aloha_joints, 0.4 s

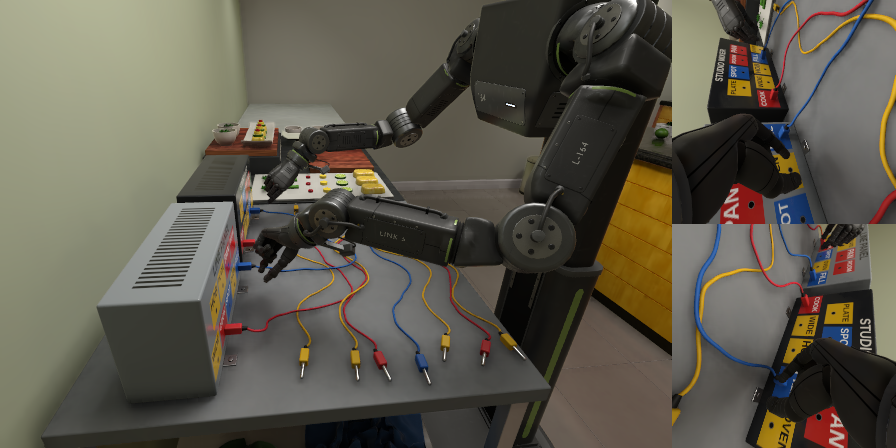R joints 24 33 -29 84 41 -46 -60, 602 -255 68, 50 -34 -79, 42 90 -12, 11, tips 13 23 105, 13 56 105, 6 35 60, -8 33 54, -18 33 47. L joints 25 23 -35 85 33 -42 -54, 601 128 67, 57 21 -79, -35 94 0, 11, tips 13 -23 104, 13 -56 106, 6 -36 62, -9 -33 54, -18 -32 50. Torso joints 877. Base. Camera 542 731 460, -11 -89 -44, -99 11 2
[0.428, 0.402, -0.612, 1.478, 0.581, -0.740, -0.937, 0.13, 0.013, -0.023, 0.104, 0.013, -0.056, 0.106, 0.006, -0.036, 0.062, -0.009, -0.033, 0.054, -0.018, -0.032, 0.050, 0.414, 0.584, -0.512, 1.460, 0.722, -0.800, -1.049, 0.13, 0.013, 0.023, 0.105, 0.013, 0.056, 0.105, 0.006, 0.035, 0.060, -0.008, 0.033, 0.054, -0.018, 0.033, 0.047, 0.877, 0.000, 0.000, 0.000]

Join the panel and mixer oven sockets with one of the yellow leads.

[0.242, 0.374, -0.429, 1.619, 0.250, -0.791, -0.636, 0.14, 0.013, -0.023, 0.104, 0.012, -0.057, 0.106, 0.006, -0.036, 0.063, -0.009, -0.034, 0.055, -0.018, -0.032, 0.049, 0.243, 0.455, -0.336, 1.592, 0.251, -0.853, -0.615, 0.13, 0.013, 0.023, 0.105, 0.012, 0.055, 0.105, 0.005, 0.036, 0.062, -0.008, 0.033, 0.055, -0.018, 0.033, 0.049, 0.877, 0.000, 0.000, 0.000]
